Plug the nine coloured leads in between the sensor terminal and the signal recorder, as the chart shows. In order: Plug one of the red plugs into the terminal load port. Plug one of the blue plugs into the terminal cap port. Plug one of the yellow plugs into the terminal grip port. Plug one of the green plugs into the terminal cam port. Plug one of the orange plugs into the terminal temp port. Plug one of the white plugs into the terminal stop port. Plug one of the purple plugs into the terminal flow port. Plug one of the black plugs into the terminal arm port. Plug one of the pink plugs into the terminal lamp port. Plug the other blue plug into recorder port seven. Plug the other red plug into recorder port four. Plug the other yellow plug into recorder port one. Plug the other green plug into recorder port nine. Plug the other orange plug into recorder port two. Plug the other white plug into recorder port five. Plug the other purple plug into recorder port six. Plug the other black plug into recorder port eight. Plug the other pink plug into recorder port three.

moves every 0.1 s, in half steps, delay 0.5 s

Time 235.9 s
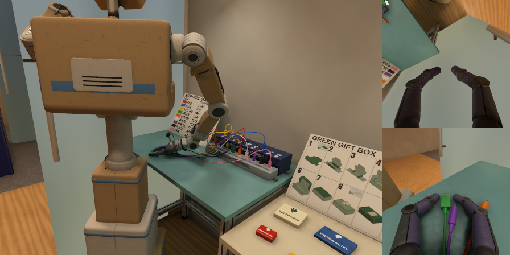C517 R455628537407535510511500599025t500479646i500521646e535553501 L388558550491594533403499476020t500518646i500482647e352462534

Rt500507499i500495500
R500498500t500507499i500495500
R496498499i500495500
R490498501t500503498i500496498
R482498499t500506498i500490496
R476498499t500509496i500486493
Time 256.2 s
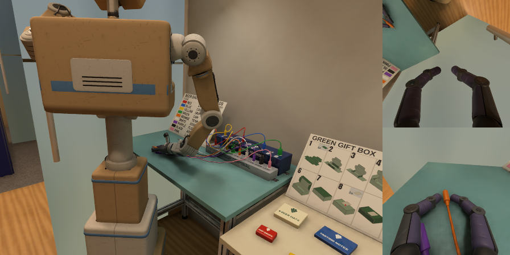C517 R457628556433528569572500569014t500483646i500514647e527562489 L388558550491594533403499476020t500518646i500482647e352462534

R506446499t500520490i500474485e548474517
R515432496500496498500
R538418499497482493500t500516493i500477488
R563412501494464487500t500517492i500474486
R574412505491450480500t500519490i500472484
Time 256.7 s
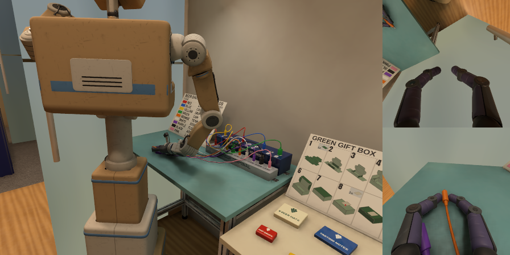C517 R457626556434528569572500569008t500486647i500510647e530560491 L388558550491594533403499476020t500518646i500482647e352462534

R578416503488442474500
R576424503486442470500
R572430502489444466500t500519491e530380545
R568430502491444462500
R566432503496444459500
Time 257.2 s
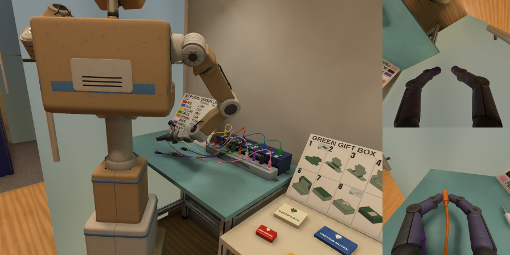C517 R467608556426536557560497580006t500487646i500510647e555538499 L388558550491594533403499476020t500518646i500482647e352462534

R568436504500446456500
R570444502503450454500
R577452501507454451500
R579464501511456451500
R583474500517458450500
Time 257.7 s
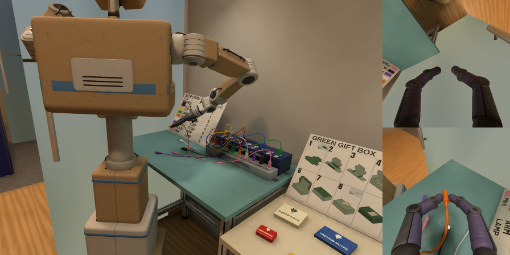C517 R486590556423562514512493599006t500487646i500510647e564507509 L388558550491594533403499476020t500518646i500482647e352462534

R585484498522462449500e487460508
R591488497528464447500e503478492
R596492496531468450500e515482478
R602492496535472453500e527494464
R610494496539474453500e542516443
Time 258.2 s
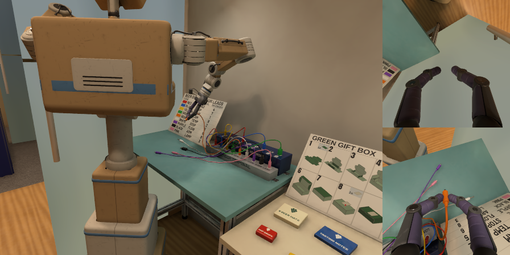C517 R510579556458591494463489592006t500487646i500510647e559488515 L388558550491594533403499476020t500518646i500482647e352462534

R618498497534480460500e549530428
R618510497526488473500
R606538497514494484500
R587562498
R557570498
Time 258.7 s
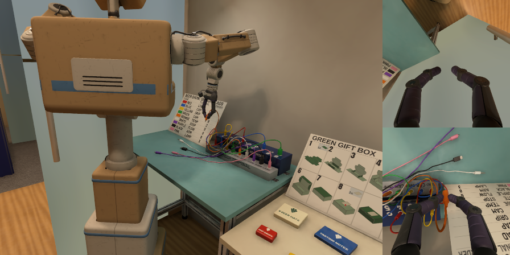C517 R538578556500598518434487574006t500487646i500510647e567486505 L388558550491594533403499476020t500518646i500482647e352462534

R531564498
R512548498
R505532497
R499514496
R498502498t500513494i500479489
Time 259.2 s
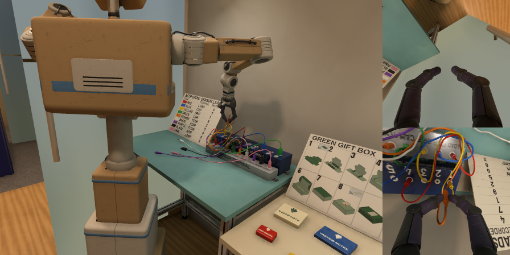C517 R562590557510595529428487568006t500487646i500510647e573495493 L388558550491594533403499476020t500518646i500482647e351462534

Rt500508497i500486494
hold
hold
Rt500510496
R496496497
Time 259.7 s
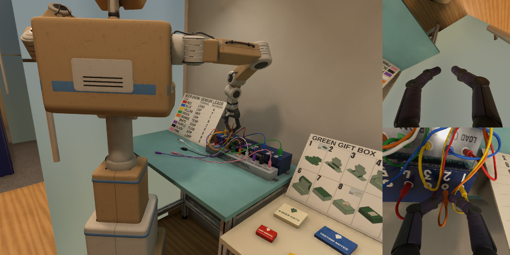C517 R564598556511595529428487568006t500487646i500510647e573498495 L388558550491594533403499476020t500518646i500482647e352462534

R496494499
hold
hold
hold
R496498497500500498500t500509496i500487494
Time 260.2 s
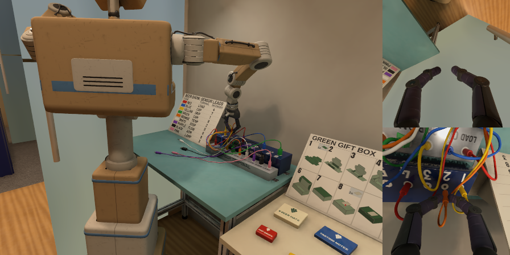C517 R564598557511595529428487568007t500486646i500510647e573498495 L388558550491594533403499476020t500518646i500482647e352462534

R494500497499500492500t500508497i500488495
R492502497499500490500i500489495
R492500499500500488500
R494502497499500490500t500507497
R496504497
R496504497i500490496
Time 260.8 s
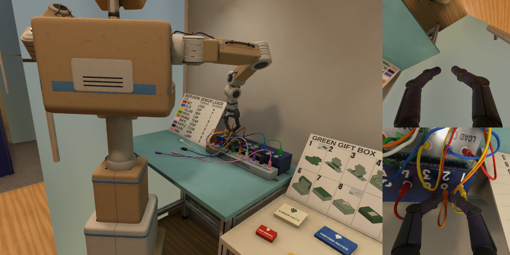C517 R564598557512595529428488568007t500486646i500510647e572498496 L388558550491594533403499476020t500518646i500482647e352462534

R498504498
R498502498
R498502498
R496502497
R496502497
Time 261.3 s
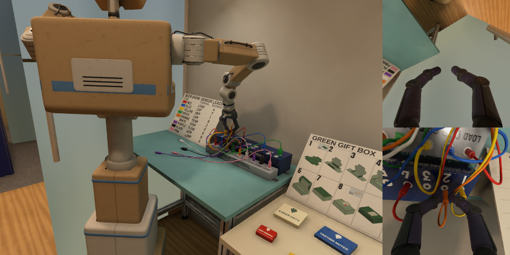C517 R563600557519594529427494568007t500486646i500510647e571499499 L388558550491594533403499476020t500518646i500482647e352462534

hold
Ri500489495
Rt500509497i500487494
Rt500510496i500485493
R498498498t500511496i500483493
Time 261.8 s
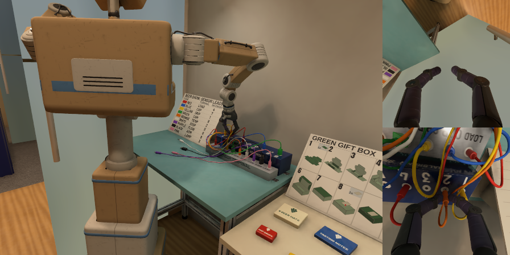C517 R563601557519594529427494568007t500486646i500510647e571499499 L388558550491594533403499476020t500518646i500482647e352462534

Rt500513495i500482491
Rt500514494i500480490
Rt500521489i500470482
Rt500530482i500459470
Rt500530482i500458469
R498498498t500525487i500464477
Rt500518491i500471484
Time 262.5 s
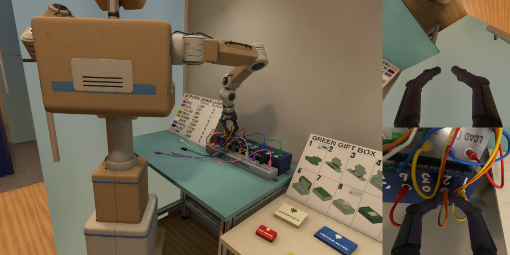C517 R563601557519594529427494568006t500487646i500510647e571499499 L388558550491594533403499476020t500518646i500482647e352462534

Rt500515493i500476487
Rt500518491i500472484
Rt500522489i500468480
Rt500524487i500464477
R498502498t500528484i500459471
R498506498t500529483i500458469
